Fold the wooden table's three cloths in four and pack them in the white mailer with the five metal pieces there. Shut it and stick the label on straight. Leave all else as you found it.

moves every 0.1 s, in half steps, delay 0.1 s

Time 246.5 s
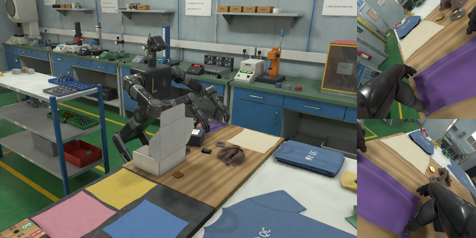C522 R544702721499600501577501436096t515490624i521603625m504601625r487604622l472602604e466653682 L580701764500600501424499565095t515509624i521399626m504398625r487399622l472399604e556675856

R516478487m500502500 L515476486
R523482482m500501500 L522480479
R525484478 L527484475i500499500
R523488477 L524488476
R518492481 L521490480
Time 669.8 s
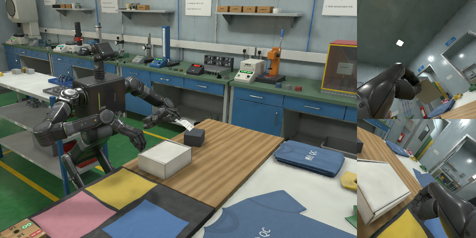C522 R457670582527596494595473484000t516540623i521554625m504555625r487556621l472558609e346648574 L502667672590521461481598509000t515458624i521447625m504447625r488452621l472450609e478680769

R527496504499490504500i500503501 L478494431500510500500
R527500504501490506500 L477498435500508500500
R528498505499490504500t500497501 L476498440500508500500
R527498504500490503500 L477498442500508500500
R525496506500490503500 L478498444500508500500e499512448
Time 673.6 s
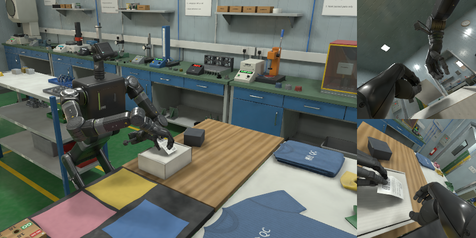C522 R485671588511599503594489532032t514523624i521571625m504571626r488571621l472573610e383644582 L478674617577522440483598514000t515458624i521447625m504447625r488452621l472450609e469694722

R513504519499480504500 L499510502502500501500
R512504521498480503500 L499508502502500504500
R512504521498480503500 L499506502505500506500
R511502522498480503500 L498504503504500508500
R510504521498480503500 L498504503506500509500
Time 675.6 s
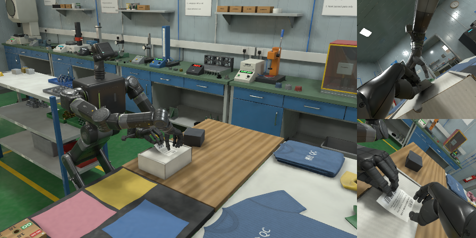C522 R495679605500600500561500579033t515523624i521571625m504571626r487572621l472574610e408640600 L477682618568550447461587531000t515458624i521447625m504447625r488452621l472450609e467696722

hold
R499498502500498500500
hold
hold
hold
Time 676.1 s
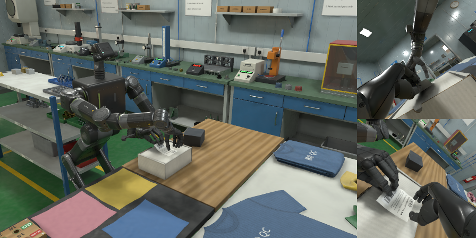C522 R495679605500600500560500580033t515523624i521571625m504571626r487572621l472574610e409640601 L477682618569550447461587531000t515458624i521447625m504447625r488452621l472450609e467696722

hold
hold
R496498499
hold
hold
L498498499
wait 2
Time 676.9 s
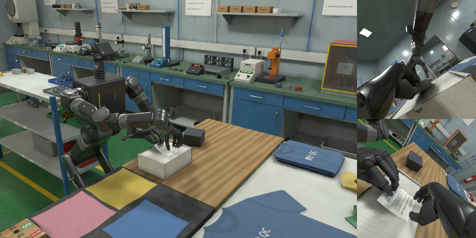C522 R494679605500600500560500580033t515523624i521571625m504571626r487572621l472574610e409640600 L477682618569550447461587531000t515458624i521447625m504447625r488452621l472450609e467695722

R499502502
R498506503
R498514503
R498518503
R498520503
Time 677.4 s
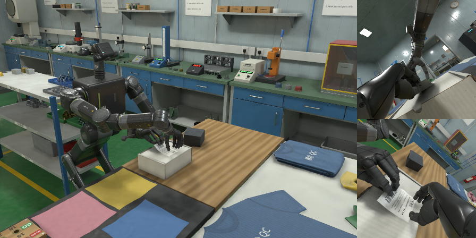C522 R494680605500600500560500580033t515523624i521571625m504571626r487572621l472574610e409641600 L477682618569550447461587531000t515458624i521447625m504447625r488452621l472450609e467695722

R498518503498502499500
R498514503e496504495
R499512502
hold
hold
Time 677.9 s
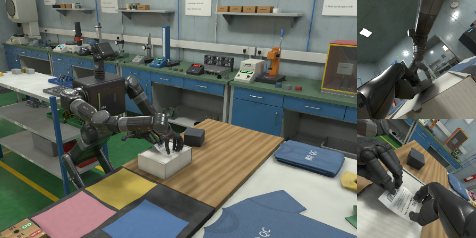C522 R494685605500600499561501579033t515523624i521571625m504571626r487572621l472574610e408643600 L477682618569550447461587531000t515458624i521447625m504447625r488452621l472450609e467695722

hold
hold
R497500500
R497502500m500501500
hold
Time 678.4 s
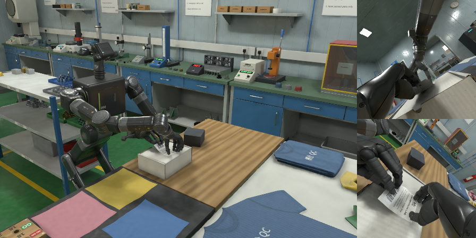C522 R495685605500600500561500579033t515523624i521571625m504571625r487572621l472574610e408643600 L477682618569550447461587531000t515458624i521447625m504447625r488452621l472450609e467695722

hold
Rt501499500
R499502502
hold
Rm501501501
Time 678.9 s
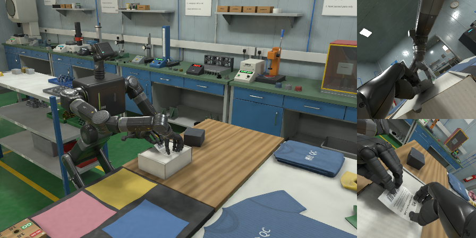C522 R495685605500600500561500579033t515523624i521571625m504571625r487572621l472574610e408643600 L477682618569550447461587531000t515458624i521447625m504447625r488452621l472450609e467695722

hold
Rm500502501
R496504502
hold
Rm500503501
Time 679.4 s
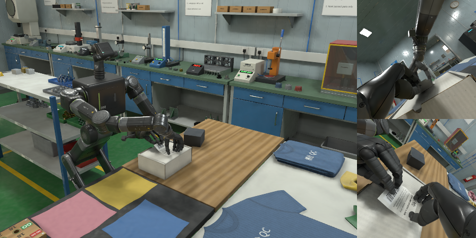C522 R495685605500600500561500579033t515522624i521571625m504571625r487572621l472574610e408643600 L477682618569550447461587531000t515458624i521447625m504447625r488452621l472450609e467695722

R497502500
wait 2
Lt501493498i499506498
Lt500498499i500502499m500501499
Rm500503501 Lt500501500i500499500m500499500r500499500l500499500
Lt500501500i500498500m500498500r500498500l500498500
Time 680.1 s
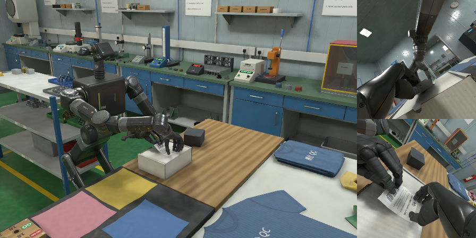C522 R495685605500600500561500579033t515522624i521571625m504571625r487572621l472574610e408643600 L477682618569550447461587531000t515458624i521447626m504447625r488452621l472450609e467695722

Lt500502500i500498500m500498500r500497500l500497500
Lt500503500i500497500m500497500r500497500l500497500
Lt500507500i500494500m500494500r500492500l500494500
L499498502t500510500i500493500m500493500r500491500l500489500
Lt500510500r500490501
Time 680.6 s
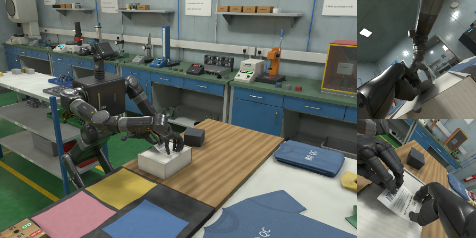C522 R495685605500600500561500579033t515522624i521571625m504571625r487572621l472574610e408643600 L477682618569550447461587531004t515462624i521443625m504443625r488448621l472446609e467695722

Lt500507500l500493500
Lt499504500
Lr499498500
Rm499504502 Lt499500500
Lt499499500
